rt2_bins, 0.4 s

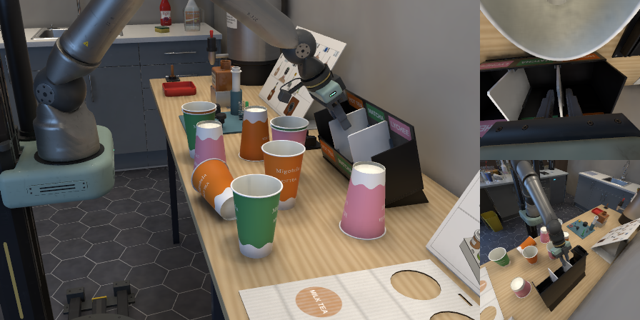R 694 -153 133, 55 0 -84, 0 100 0, 22. Camera 180 -1163 502, 23 89 -39, 97 -25 0

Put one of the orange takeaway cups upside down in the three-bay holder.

0 86 149 162 129 136 128 162
